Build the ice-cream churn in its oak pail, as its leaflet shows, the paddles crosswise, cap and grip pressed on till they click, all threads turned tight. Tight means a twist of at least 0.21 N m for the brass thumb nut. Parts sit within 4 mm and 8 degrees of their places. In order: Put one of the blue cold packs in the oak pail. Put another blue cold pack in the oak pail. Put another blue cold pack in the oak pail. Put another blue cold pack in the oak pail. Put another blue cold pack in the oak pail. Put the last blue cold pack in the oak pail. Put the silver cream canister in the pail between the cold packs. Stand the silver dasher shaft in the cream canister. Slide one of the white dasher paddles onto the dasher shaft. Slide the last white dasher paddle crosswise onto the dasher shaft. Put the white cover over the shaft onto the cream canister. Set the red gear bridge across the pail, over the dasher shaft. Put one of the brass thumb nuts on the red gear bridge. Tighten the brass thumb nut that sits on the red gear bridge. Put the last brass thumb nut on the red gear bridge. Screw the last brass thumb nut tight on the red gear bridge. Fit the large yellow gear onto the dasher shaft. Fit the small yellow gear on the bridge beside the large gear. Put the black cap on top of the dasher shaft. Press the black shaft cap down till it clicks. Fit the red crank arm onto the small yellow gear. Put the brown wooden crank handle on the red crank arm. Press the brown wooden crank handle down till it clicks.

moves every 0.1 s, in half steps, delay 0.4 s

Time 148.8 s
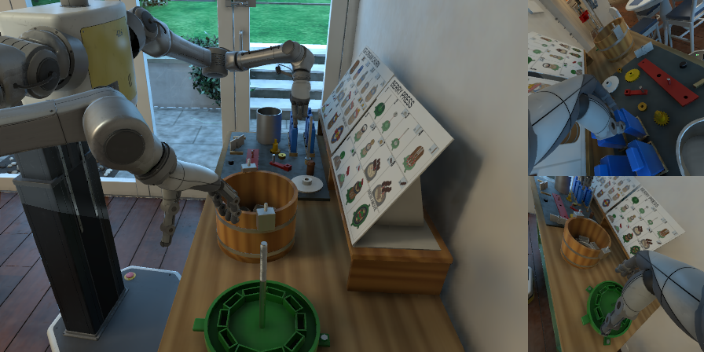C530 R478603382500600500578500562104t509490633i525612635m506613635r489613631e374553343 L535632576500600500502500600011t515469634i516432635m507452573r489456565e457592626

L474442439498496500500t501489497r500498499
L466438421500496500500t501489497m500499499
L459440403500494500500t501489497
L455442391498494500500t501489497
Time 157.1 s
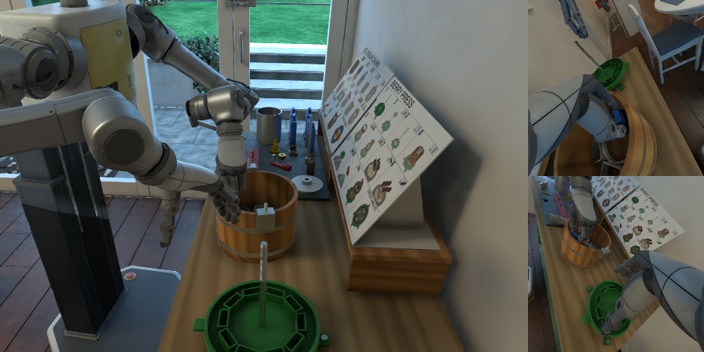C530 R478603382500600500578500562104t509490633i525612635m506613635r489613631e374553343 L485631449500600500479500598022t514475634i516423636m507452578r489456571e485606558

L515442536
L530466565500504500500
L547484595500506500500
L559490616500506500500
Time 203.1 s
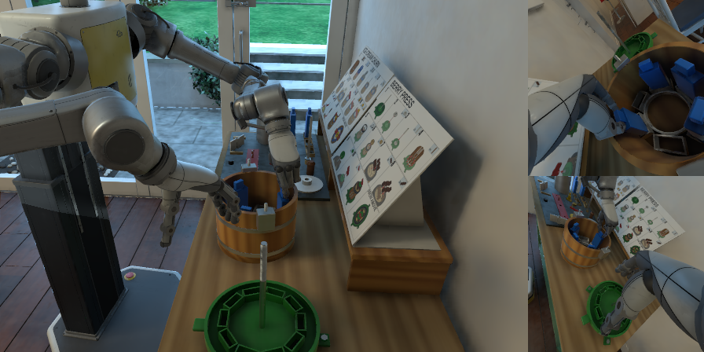C530 R478603382500600500578500562104t509490633i525612635m506613635r489613631e374553343 L520631457514599503479500598012t515470634i516433636m507452568r489453560e493592566

Lt500503500i500497500
Lt499505499i499492499m500502503r500502504
Lt500503499i500494499m500501508r500501505
Lt500501500i500497500m499501509r500501506
Lt500499500r500501506
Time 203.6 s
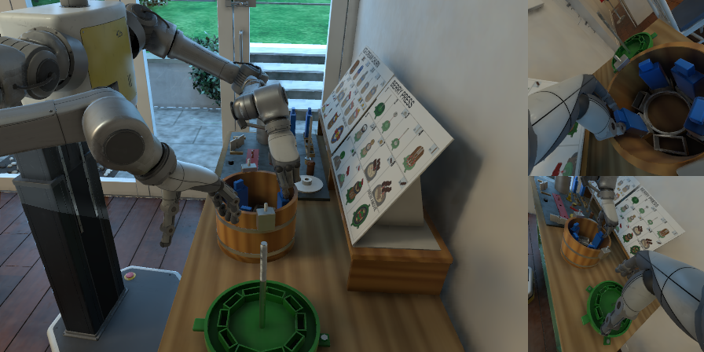C530 R477603382500600500578500562104t509490633i525612635m506613635r489613631e374553343 L520631457514599503479500598015t515472635i516431636m507452568r489453560e493592566

Li500501500r500501505
Lt500499500m500500502r500502504
Lm500500502r500501503
L498492502m500500503
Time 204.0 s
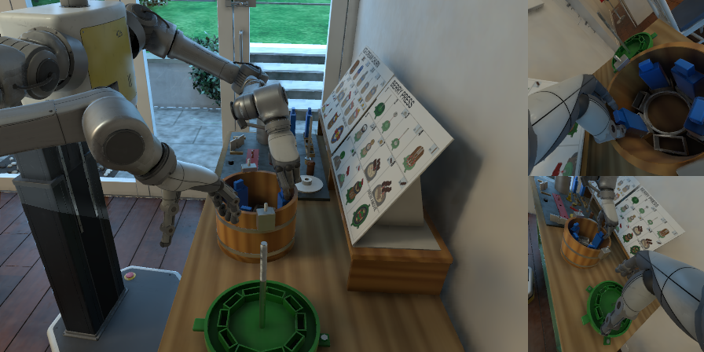C530 R477603382500600500578500562104t509490633i525612635m506613635r489613631e374553343 L520631457514599503479500598021t514475634i516424635m507453575r489454565e493592566

L498470502
L498448502t500503500i500497500
L498446504m500499501
L500454508
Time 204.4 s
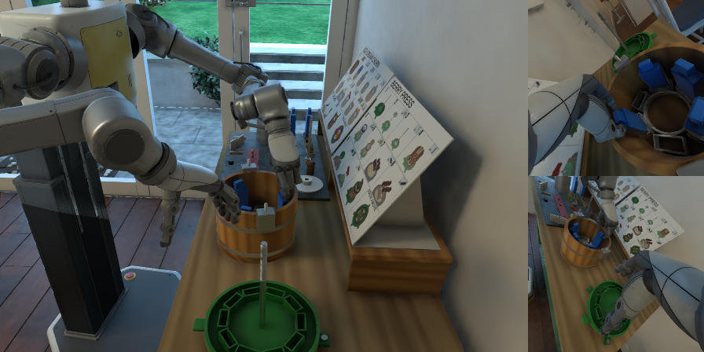C530 R477603382500600500578500562104t509490633i525612635m506613635r489613631e374553343 L520631457514599503479500598019t514474634i516424635m507454578r489456570e493592566

L501468526
L503480548500502502500
L506490580500504504500
L511494608500504504500
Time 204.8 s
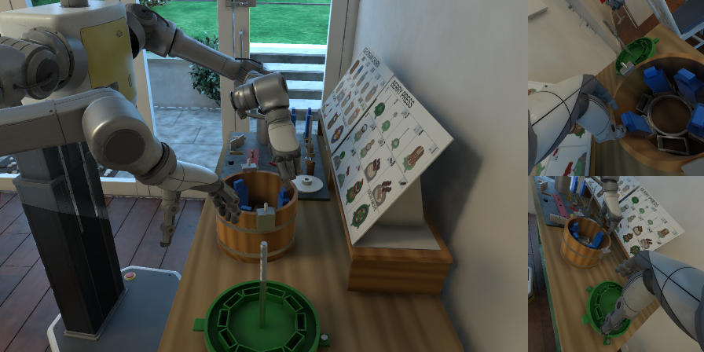C530 R477603382500600500578500562104t509490633i525612635m506613635r489613631e374553343 L520623457514599503479501598022t514476634i517422635m507454580r489456571e495588566

L512496628500506504500
L512496638500506504500
L512498642500506504500
L514498642500506506500
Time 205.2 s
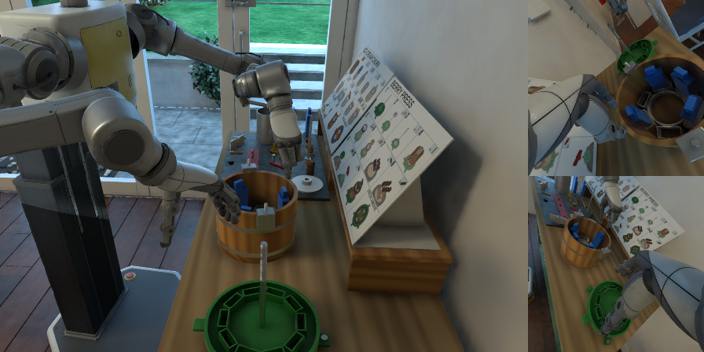C530 R478603382500600500578500562104t509490633i525612635m506613635r489613631e374553343 L521618466514599502480500598024t514477634i517421635m507453581r489456571e495585575

L514498640500508506500
L514496640500506504500
L514496642500506504500
L514498644500506506500
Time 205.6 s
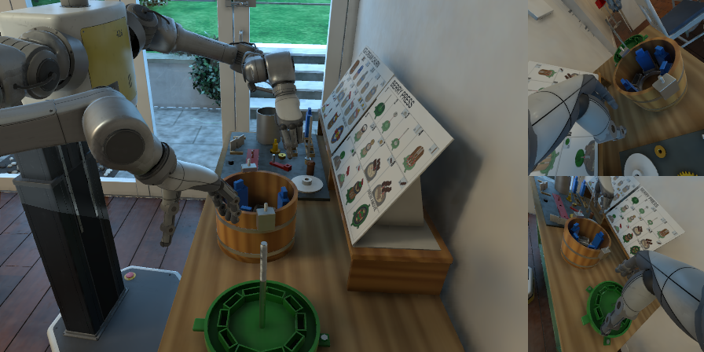C530 R478603382500600500578500562104t509490633i525612635m506613635r489613631e374553343 L524618493512599501484501599024t514477634i517421635m507453581r489456571e487580600

L514498642502506506500
L514498642502506504500
L514498640502506504500
L514498640500506504500
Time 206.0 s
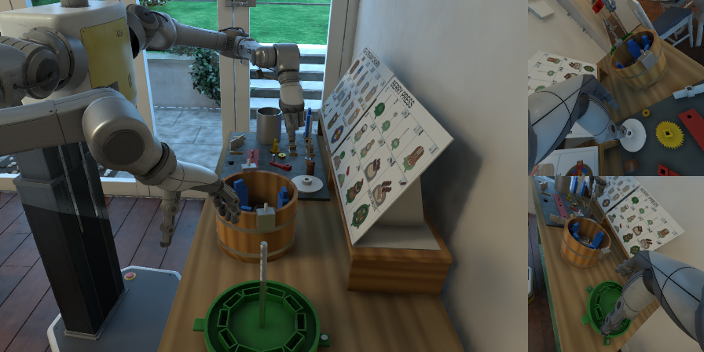C530 R477603382500600500578500562104t509490633i525612635m506613635r489613631e374553343 L527617522509600500489501599024t514477634i517421635m507453581r489456571e475570621

L514496640500508504500e461468529
L514496642502508506500e469474521
L514496642502506506500e480482513
L514498640502506506500e488488508
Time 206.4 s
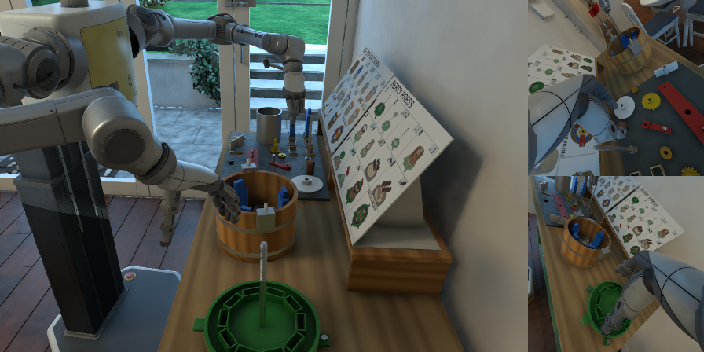C530 R477603382500600500578500562104t509490633i525612635m506613635r489613631e374553343 L530617551506600500493500600024t514477634i517421635m507453581r489456571e462561634

L514498636502506504500
L512498628502506504500
L509502606
L506508578502504502500
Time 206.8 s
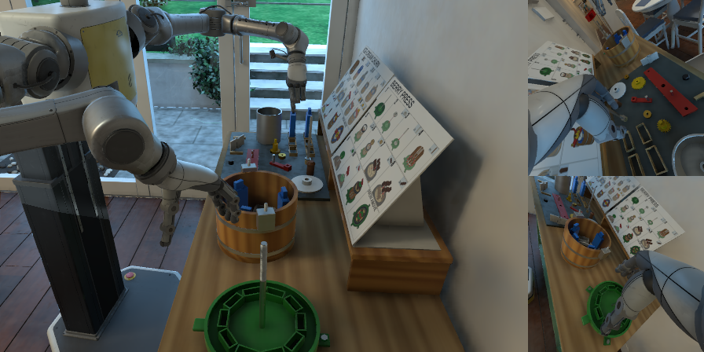C530 R477603382500600500578500562104t509490633i525612635m506613635r489613631e374553343 L533616580503600499498501600024t514477634i517421635m507453581r489456571e454555639

L503522546
L501532520
L498522506
hold
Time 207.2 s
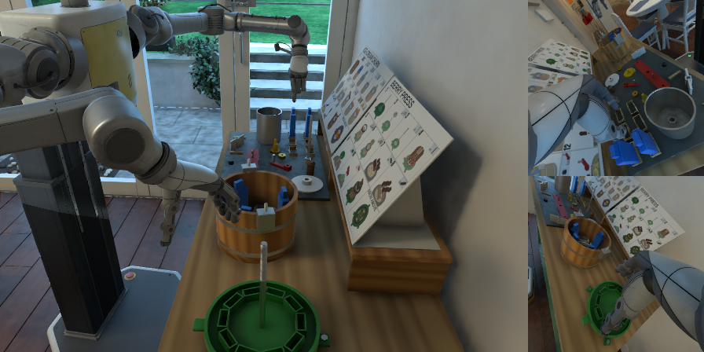C530 R478603382500600500578500562104t509490633i525612635m506613635r489613631e374553343 L535616606501600499502501600024t514477634i517421635m507453581r489456571e454555640

hold
L498500500
L498500500
hold
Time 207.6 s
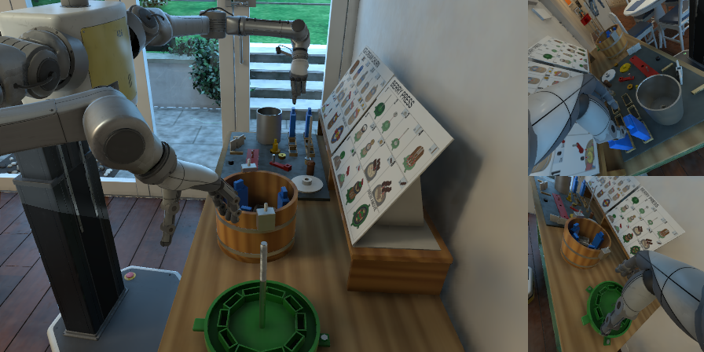C530 R478603382500600500578500562104t509490633i525612635m506613635r489613631e374553343 L536621612500600499503501600024t514477634i517421635m507453581r489456571e455558639

L498500496
hold
hold
L498500500
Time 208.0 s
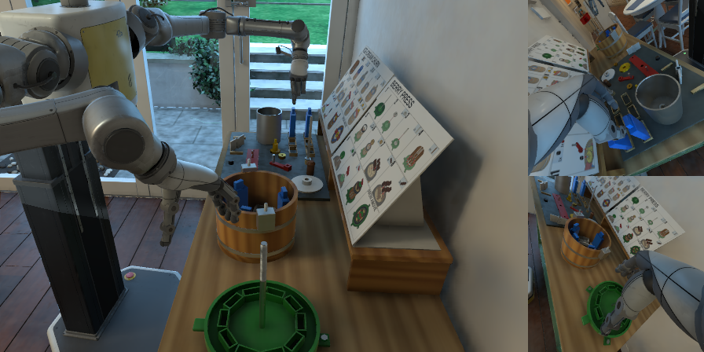C530 R477603382500600500578500562104t509490633i525612635m506613635r489613631e374553343 L536621613500600500503500600024t514477634i517421635m507453581r489456571e455558639

L498516500
L498534500500498500500
L498540500
L498532500e508512494
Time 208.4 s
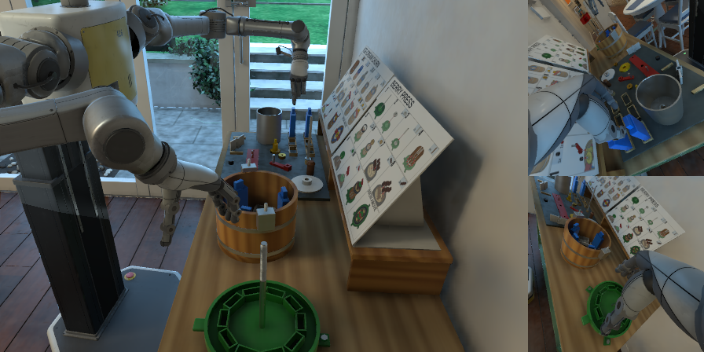C530 R478603382500600500578500562104t509490633i525612635m506613635r489613631e374553343 L536622612500600500503500600024t514477634i517421635m507453581r489456571e455558639

L498524500
L498518500
L498510498
hold
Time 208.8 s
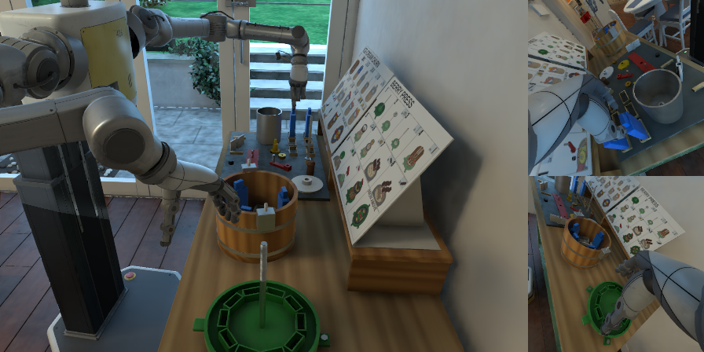C530 R478603382500600500578500562104t509490633i525612635m506613635r489613631e374553343 L536628612500600500502500600024t514477634i517421635m507453581r489456571e455561638

hold
Lt500498500i499501500
Lt501495500i500505500
hold
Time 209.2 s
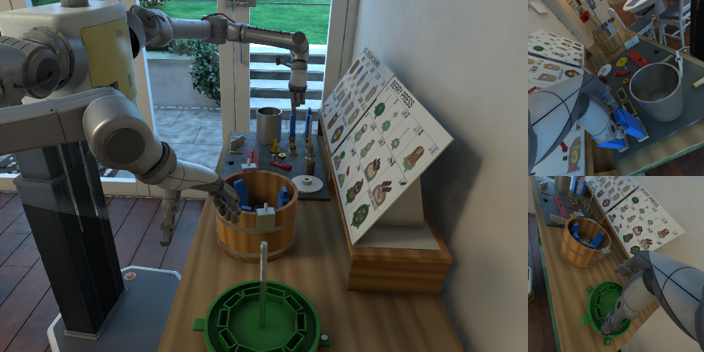C530 R478603382500600500578500562104t509490633i525612635m506613635r489613631e374553343 L536632612500600500502500600024t514477634i517421635m507453581r489456571e456563637

Lt501496500i500505500
Lt501497500i500505500
Lt501497500i500505500
Lt501497500i500505500
Lt501496500i500505500
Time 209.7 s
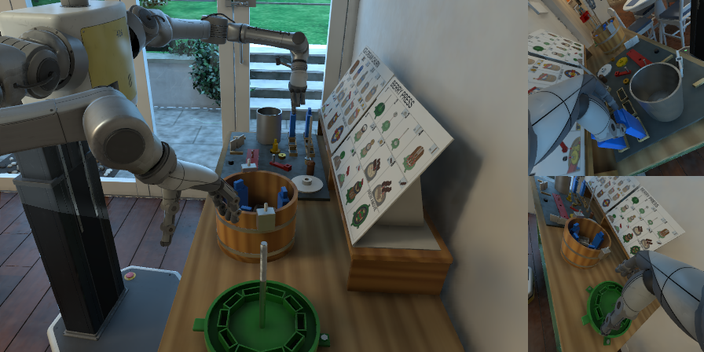C530 R478603382500600500578500562104t509490633i525612635m506613635r489613631e374553343 L536632612500600500502500600018t515473634i517425635m507453580r489456571e456562637

Lt500501500i500503500
L498500500t500497499i500504498m500500499r500500499
Lt501492498i501508497m500500497r500500497
Lt501487497i501510497m500500496
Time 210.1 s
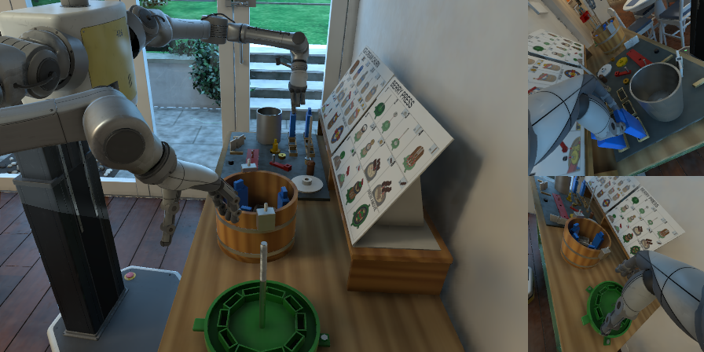C530 R478603382500600500578500562104t509490633i525612635m506613635r489613631e374553343 L536632612500600500502500600013t515471634i517430636m507453580r489456571e456562637

Lt501488497r500500497
Lt501489497m500500497r500500497
Lt501489497m500500497r500500497
Lt501490498i502510497m500500497r500500497
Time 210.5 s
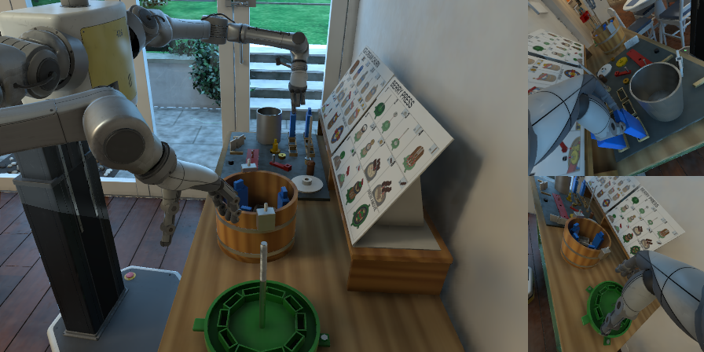C530 R478603382500600500578500562104t509490633i525612635m506613635r489613631e374553343 L536632612500600500502500600012t515470634i517432635m507453579r489456570e456563637

Lt501490498m500500497r500499497
L496496500t500490498m500500497r500499497
L496488498t500489497m500500497r500499497
L496478492500498500500t501489497m500500497r500499497
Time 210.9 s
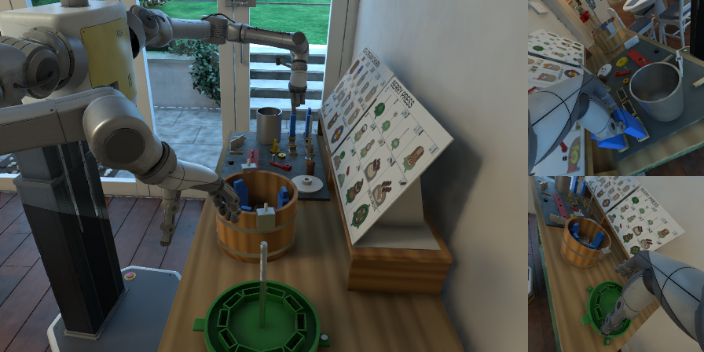C530 R478603382500600500578500562104t509490633i525612635m506613635r489613631e374553343 L536632612500600500502500600011t515469634i516432635m507453575r489456566e456563637

L495468478500494500500t501489497m500500497
L489462462500490500500t500490497m500499497r500499499
L486456440500484500500t500490497
L482452419500480500500t500490497
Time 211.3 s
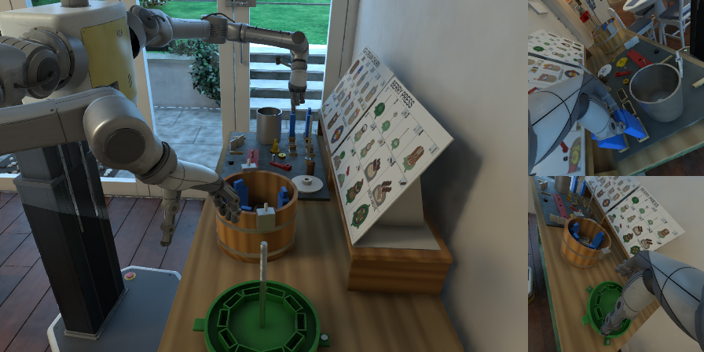C530 R478603382500600500578500562104t509490633i525612635m506613635r489613631e374553343 L536631612500600500502500600011t515469634i517432635m507452571r489455562e456562638

L479454399500474500500t501490498
L475458383498470500500t501490498e488464508
L474460375498468500500t501490498
L472460371498466498500t501489497
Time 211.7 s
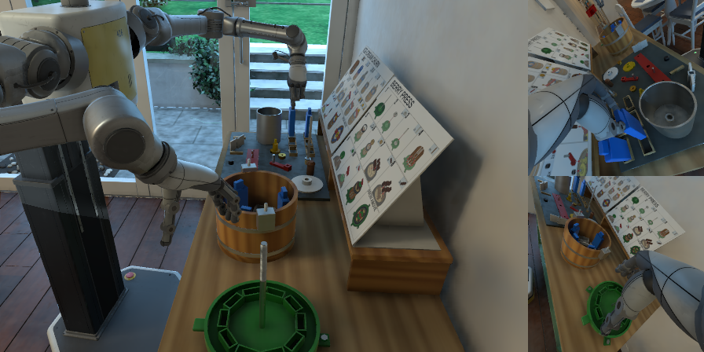C530 R478603382500600500578500562104t509490633i525612635m506613635r489613631e374553343 L534623602500600501493499600011t515469634i517432635m507452568r489454561e452558640

L472460369498466498500t501489497
L472462369498466498500t501489497
L474462369498466498500t501490497
L474462371498468498500t501490497
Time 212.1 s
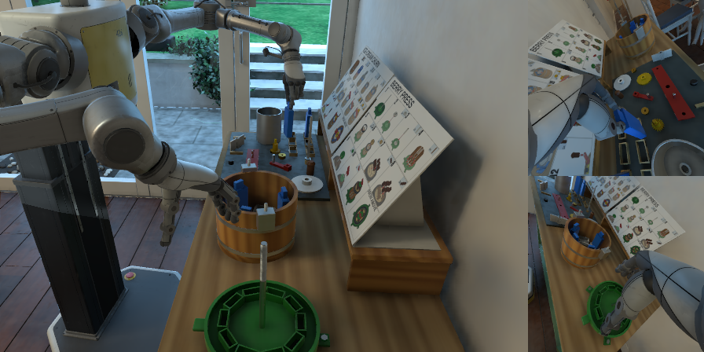C530 R477603382500600500578500562104t509490633i525612635m506613635r489613631e374553343 L529615578499600501472499596012t515469634i517432635m507451568r489454561e449550642

L474462371496468500500t501490497
L474462371498466500500t501490498
L472462371498466500500t501490498
L474460371498466498500
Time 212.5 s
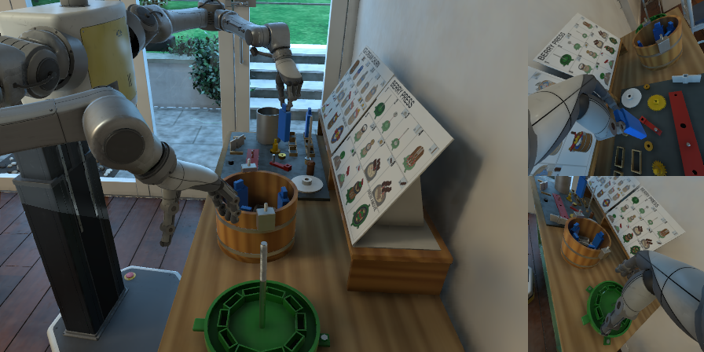C530 R477603382500600500578500562104t509490633i525612635m506613635r489613631e374553343 L524608551500600501450499586011t515469634i517432635m507451568r489454561e453550640

L474462371498466498500t501489497
L474462371500466500500t501489497
L472462373500466500500t501489497
L472462375500468500500t501490497
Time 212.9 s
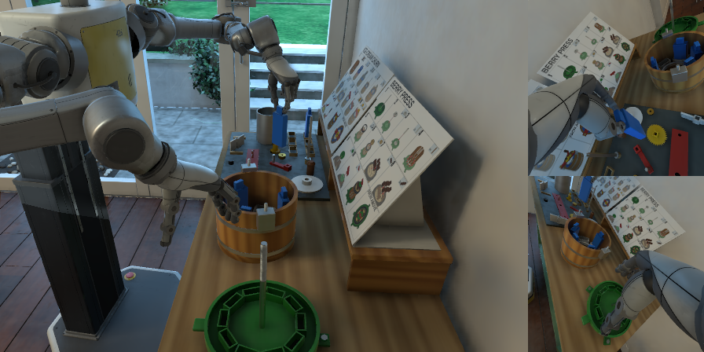C530 R478603382500600500578500562104t509490633i525612635m506613635r489613631e374553343 L519601528500600501433499574012t515469634i517432635m507451568r489454561e470561628

L473468381500470500500t501490497
L475476391500472500500t501490497e552476357
L479490411500476498500t501490498e535460387
L484504432500480498500e522450419
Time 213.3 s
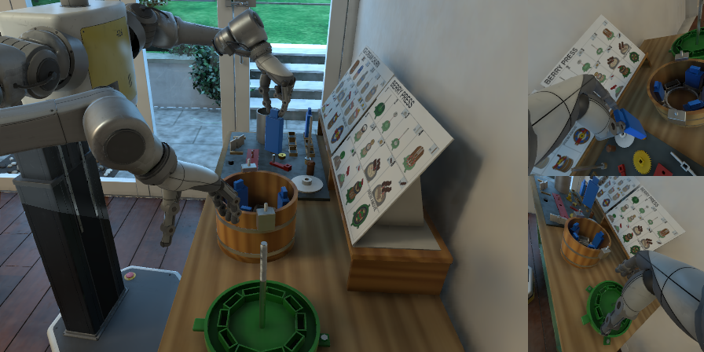C530 R478603382500600500578500562104t509490633i525612635m506613635r489613631e374553343 L514592497500600500415500553011t515469634i517432635m507451568r489454561e491566601

L489514456498488500500e513454452
L493520476498492500500e507480472
L496522490
L496518498
